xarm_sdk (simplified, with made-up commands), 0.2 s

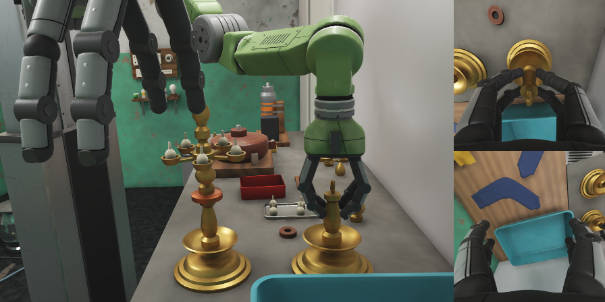R 385 -513 342, 0 0 -100, 0 100 0, 126, tips 18 -74 147, 18 74 147, -18 74 147, -18 -74 147. L 500 -127 115, 0 -1 -100, 99 12 0, 17, tips 19 17 146, 18 -17 146, -18 -17 146, -18 18 146. Base. Camera 540 -766 391, -31 91 -27, 95 31 -6
right.set_servo_cartesian([385.4, -512.9, 342.0, -179.9, 0.0, 180.0])
right.set_gripper_position(850)
right.move_thumb(18.5, -73.8, 146.7)
right.move_index(18.4, 73.7, 146.7)
right.move_middle(-18.4, 73.7, 146.7)
right.move_ring(-18.4, -73.7, 146.7)
left.set_servo_cartesian([500.0, -126.8, 115.1, -179.8, 0.3, 96.6])
left.set_gripper_position(118)
left.move_thumb(18.5, 16.7, 146.1)
left.move_index(18.4, -16.8, 146.0)
left.move_middle(-18.4, -17.1, 145.8)
left.move_ring(-18.4, 18.0, 145.7)
base.move(0.0, 0.0, 0.0)

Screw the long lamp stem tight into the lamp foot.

left.set_servo_cartesian([499.3, -126.6, 110.2, -179.8, 0.2, 124.1])
left.set_gripper_position(66)
left.move_thumb(18.5, 17.7, 147.1)
left.move_index(18.4, -17.8, 147.0)
left.move_middle(-18.4, -18.1, 146.8)
left.move_ring(-18.4, 18.0, 146.7)
base.move(0.1, 0.0, 0.0)
